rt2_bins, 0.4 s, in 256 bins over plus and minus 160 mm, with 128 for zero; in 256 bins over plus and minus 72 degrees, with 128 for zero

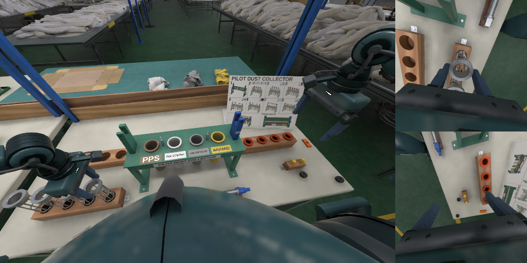R 338 -408 329, -1 0 -100, 100 0 -1, 110. L 319 308 174, 0 0 -100, -100 0 0, 54. Base. Head -10 48. Camera 107 -13 617, 66 -11 -75, -17 -99 0

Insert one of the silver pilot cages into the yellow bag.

0 128 128 128 128 128 128 0 128 127 160 128 128 128 143 128 128 128 128 128
